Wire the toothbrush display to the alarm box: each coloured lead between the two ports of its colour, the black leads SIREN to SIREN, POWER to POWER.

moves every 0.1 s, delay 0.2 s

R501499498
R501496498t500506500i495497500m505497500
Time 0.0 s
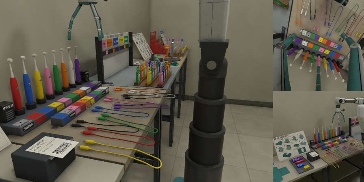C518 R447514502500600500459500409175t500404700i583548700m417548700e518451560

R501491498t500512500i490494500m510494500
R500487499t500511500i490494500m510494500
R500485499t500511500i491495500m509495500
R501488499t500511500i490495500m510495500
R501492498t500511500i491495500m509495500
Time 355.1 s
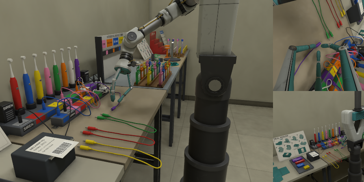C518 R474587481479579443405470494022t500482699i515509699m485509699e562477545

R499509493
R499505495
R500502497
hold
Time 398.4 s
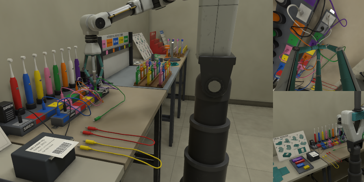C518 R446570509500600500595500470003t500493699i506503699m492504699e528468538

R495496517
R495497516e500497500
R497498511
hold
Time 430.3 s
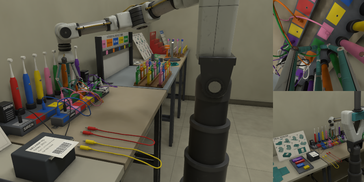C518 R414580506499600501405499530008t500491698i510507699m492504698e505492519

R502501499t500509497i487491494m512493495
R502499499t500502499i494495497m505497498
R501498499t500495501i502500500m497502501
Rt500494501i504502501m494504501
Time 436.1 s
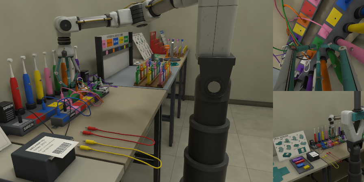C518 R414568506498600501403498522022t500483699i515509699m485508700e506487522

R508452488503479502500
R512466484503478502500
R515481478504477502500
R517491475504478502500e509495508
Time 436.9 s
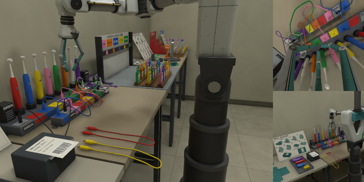C518 R422549493490599507405492468022t500483699i515509699m485508700e512479528

R518500474505477502500
R517499475505477502500
R517500475504478502500
R518500475504478502500
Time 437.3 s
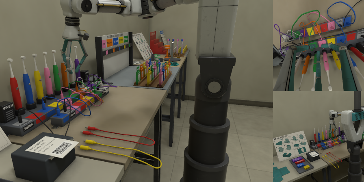C518 R427550486485598510416493446022t500483699i515509699m485508700e515480530

R518500475505478502500
R518500474505478502500
R518500474505478502500e503498502
R518501474505478501500
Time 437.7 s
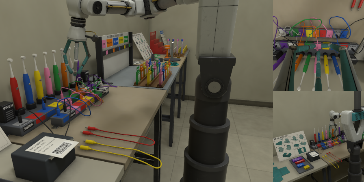C518 R433550478480597511433494426022t500483699i515509699m485508700e516480530

R518500474505477502500
R519500474505477502500
R519500473505477501500
R520501472505478500500
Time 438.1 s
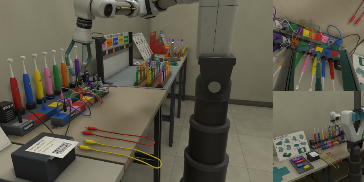C518 R438550469475596510456498410022t500483699i515509699m485508700e516480531

R520501471506478499500
R520501470506478499500
R521501469506478499500
R520501470506478499500
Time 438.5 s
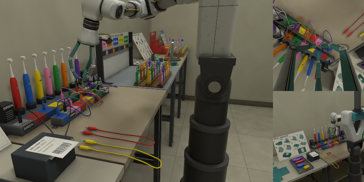C518 R446551459472595510485506401022t500483699i515509699m485508700e514481529

R520502470507478498500
R520502470507478498500
R520502469507478498500e484497488
R521502470507478498500
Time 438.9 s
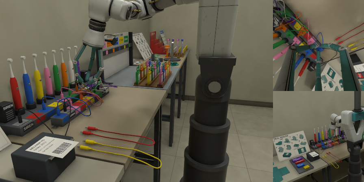C518 R453552448471595510512514402022t500483699i515509699m485508700e509481526

R520503471507478498500
R519505472508479499500
R517508474508479500500
R516511477509479501500
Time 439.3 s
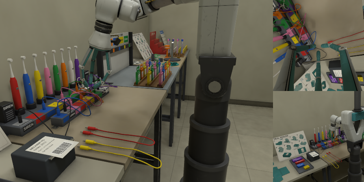C518 R459553439470595511537522410022t500483699i515509699m485508700e503481520

R514515481510480502500
R512518484511480503500
R511520485511480503500
R510521486511480504500
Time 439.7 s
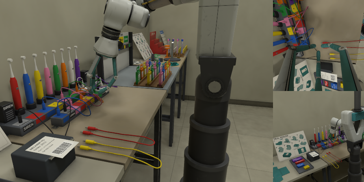C518 R463558433465593514555532422022t500483699i515509699m485508700e497483513

R511521486512480504500
R510521487512481504500
R510520487512481504500
R510520487511481504500
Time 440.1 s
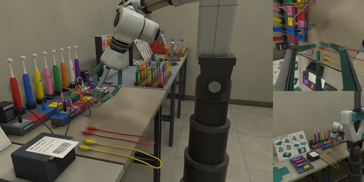C518 R466566429457588518570545445022t500483699i515509699m485508700e491487506

R510519488511481504500
R509518489510483504500
R507514491507487503500
R505509494505491502500
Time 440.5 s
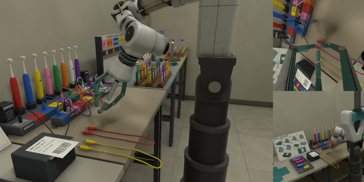C518 R468572425449584518577554466022t500483699i515509699m485508700e487490498

R503504497
R502501498501498500500
hold
hold
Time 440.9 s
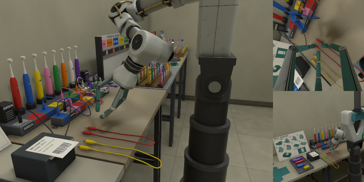C518 R469574424447583518579556474022t500483699i515509699m485508700e486491496

R500499499
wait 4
R500500499
hold
hold
hold
R498503500
R495509502501499501500
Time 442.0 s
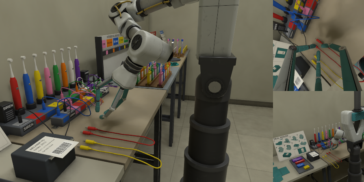C518 R469575424447583517579556474022t500483699i515509699m485508700e486491496

R488518505501499503500
R483526508501498504500e513518512
R480529510501498504500e520527516
R481529510501498504500e524531517
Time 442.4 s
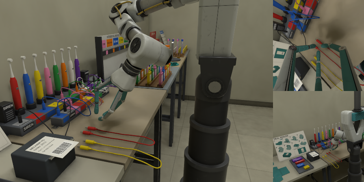C518 R466579425445582518578558475022t500483699i515509699m485508700e487493497

R485523507501498503500e520525513
R489517504e516519509
R493512502e513515506
R495510501500500501500e511512505
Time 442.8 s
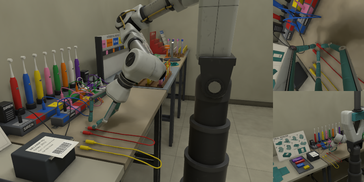C518 R459588429442579517576561478022t500483699i515509699m485508700e494502501

Re507508504
hold
R500501499i500501501m500502500
Rt500502500i499501501m502501500
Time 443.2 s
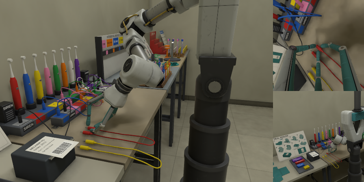C518 R458591429441579517576562478021t500483699i515507699m486507699e497506502

Rt500504500i497500501m504499501
Rt500504501i496499501
Rt500502500i497500500m502500500
Rt500505498i493498497m506498497
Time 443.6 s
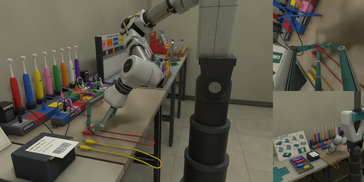C518 R457591429441579517576562478014t500486700i513506699m489505700e497506502

hold
Rt500505499i492497498m507497498
hold
hold
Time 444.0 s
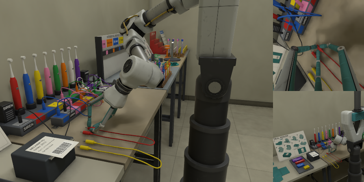C518 R457591429441579517576562478011t500489699i511505699m489505699e497506502

Rm507498498
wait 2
R501499499
R501495499
R501489501
R503479508
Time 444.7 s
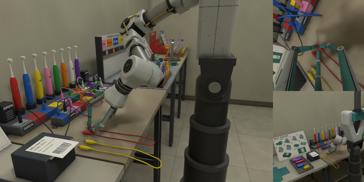C518 R458591429441579517576562478010t500490699i511505699m489504699e497506502

R505472518t500500499i494499498m506500498
R507472531499501496500t500499500i495500499m505501499e527484540
R508476542498501492500e538479551
R509482550497501489500t500501500i492498497m508498497
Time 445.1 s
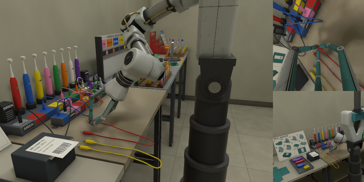C518 R459584435442580517576561478010t500490698i511505699m489505699e500501509

R507486552497501488500t500503499i493497497m507497497
R499490549498501493500
R487492543500501500500
R474496535503501509500i493498498m507498498
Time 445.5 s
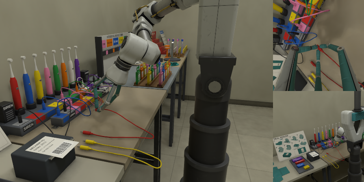C518 R462579452453587515583550475009t500491698i511505699m489505699e514491526

R464499526505500514500
R458503519505500514500
R458505514503500510500
R465506510502500506500t500501500i492498498e495499498
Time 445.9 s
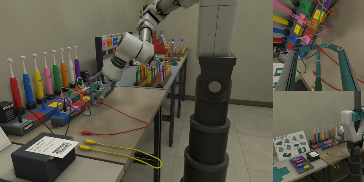C518 R450578464443580518576560477009t500491698i511505699m489505699e519490530

R475504506m508498498
R486502503
Rt500502500i492497498m508497498
Ri493498498m507497498
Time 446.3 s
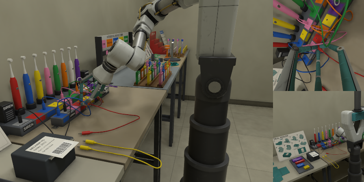C518 R440580467439576520573564478009t500491698i511505699m489505699e517489529

Ri494498498m506498498
Rt500501500m505499499
Rt500499500i496499499m504499499
R499501500
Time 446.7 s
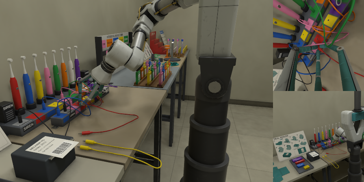C518 R439580467439576520573565478009t500491699i511505700m489505700e517489529

R497504500i496500499m504499499
R497506500
R498506499i497500499m504500499
R500504499t500498500i498500499m502500499
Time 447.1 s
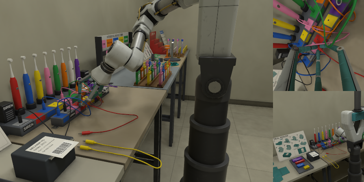C518 R438582467439576520573565478010t500491699i511505700m489505700e517490528

R502503499t500495501i501502500m499502500
R502503499t500494501i502503500m497503500
R502504499t500495501i502503500
R503504498501500505500
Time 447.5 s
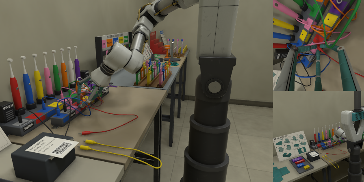C518 R438583467438576520573565478016t500486699i513507700m487506700e517491528

R504504498503500510500e512520500
R504504498504500514500e517530499
R504504498504500514500e516529498
R503503498503500510500t500502499e511520498
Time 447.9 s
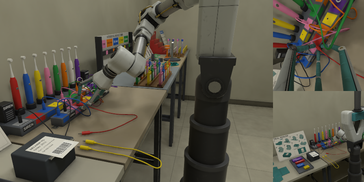C518 R439584467430568522565573479021t500482700i514508700m486508700e519496528

hold
Rt500504499
Rt500502500i497499500m503499500
Rt500504499i496498499m505498499
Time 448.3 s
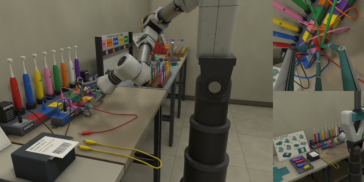C518 R439584467426563523560577481021t500481700i514508700m486508700e521502527

Rt500509497i491495496m510495496
Rt500510497i492495497m509495497
Ri493496498
Rt500509497i492495497m508495497
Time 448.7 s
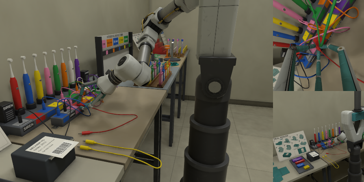C518 R439584467426563523560578481013t500483699i509506698m491506699e522502527

Rt500510497i491494496m509494496
Rt500511497i489493496m511493496
R500499499t500512496i488493495m512492495
hold
R500498499
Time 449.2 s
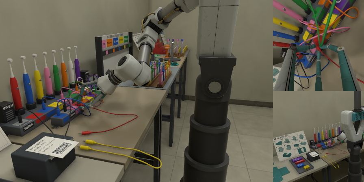C518 R439584467426563523560578481011t500484699i509506698m492505699e522502527

R501495499
R503491498
R512490495
R522491492
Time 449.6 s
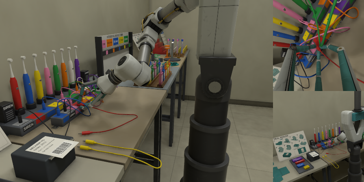C518 R439583467426563523560577481010t500486698i508505698m492505698e522501527

R527491491497503500500
R525488492494507500500
R515485494490512500500
R507484495488516500500
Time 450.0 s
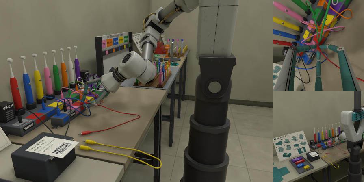C518 R446581465427564523560577479009t500487698i508506698m492505698e524502528

R501484497486518500500
R499484498486518500500
R500484499485518499500e500497501
R500484499485518499500
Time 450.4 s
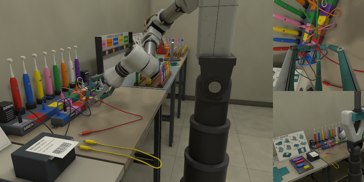C518 R449575464432568527553571454009t500487698i508506698m492505698e525504527

R499483498485518499500
R499484498485518499500
R499484498485518500500
R499484499485519500500
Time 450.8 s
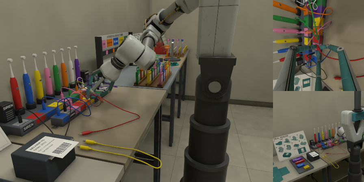C518 R449571464438573528543561434009t500487698i508506698m492505698e524504527

R500485500486519500500
R500485499486518499500
R500485499485518499500
R499484499485518499500
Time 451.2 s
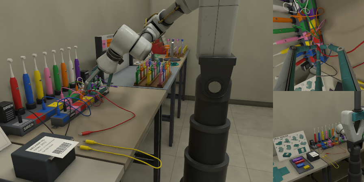C518 R449566464444579527526548416009t500487698i508506698m492505698e524504527

R499484499485518500500
R499484499485518500500
R500484499485518499500
R500484500485518499500
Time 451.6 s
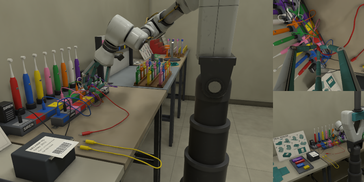C518 R449562464451584524507531405009t500487698i508506698m492505698e525504528

R500483500485518499500
R500484500486518499500e506494507
R499485500486519499500e504494505
R497487501487519499500
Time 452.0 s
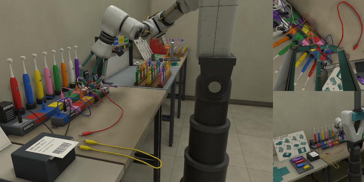C518 R449557464456588518486513402009t500487698i508505698m492505698e526503529

R493492502489520499500
R491497504492521498500
R489501504493522497500
R488502505494523497500
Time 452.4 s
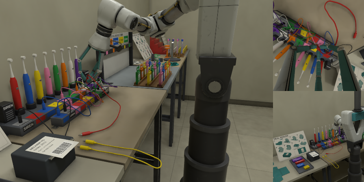C518 R448553465461591514464499407009t500487698i508505698m492505698e525503528

R488502505494523497500
R489502506494522497500
R489502505494522497500
R489502505494522497500
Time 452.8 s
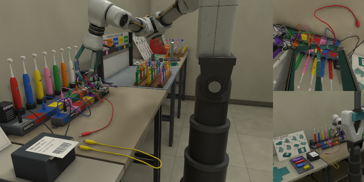C518 R444555467469594516440494421009t500487698i508505698m492505698e521505525

R488502505494522497500
R489502505494522497500e491494497
R489502506494523497500e490488500
R489501506494523497500e491489500
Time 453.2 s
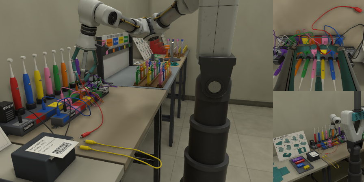C518 R440556469477596516421491440009t500487698i508505698m492505698e518506522

R489502506494523497500
R489501506494522497500
R489502505494522497500e493492499
R489502506494522497500e493489501
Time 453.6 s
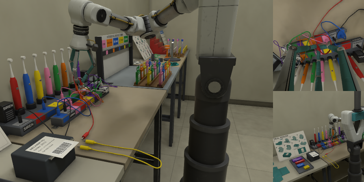C518 R436557472486598514406491468009t500487698i508505698m492505698e514504521

R489502506494522497500e494491500
R489502506493522497500
R489502506493523497500
R489502507494522497500
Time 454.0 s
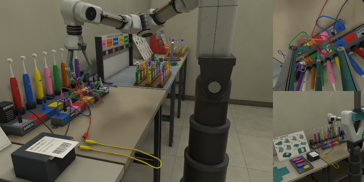C518 R433558474492599510401493491009t500487698i508505698m492505698e511501520

R489503507494521497500
R490502506495519498500
R493502505496515498500
R496500503498510499500
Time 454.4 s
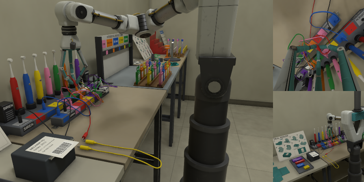C518 R430560476498600503402498518009t500487698i508505698m492505698e510502518

R498500500499505499500
R499499499
R500499499500501500500
hold
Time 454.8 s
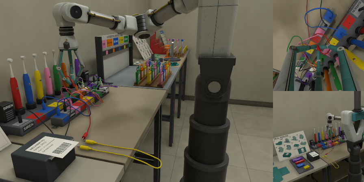C518 R428560477500600500404500529009t500487698i508505698m492505698e509503517

R501498499
hold
hold
hold
R500503498
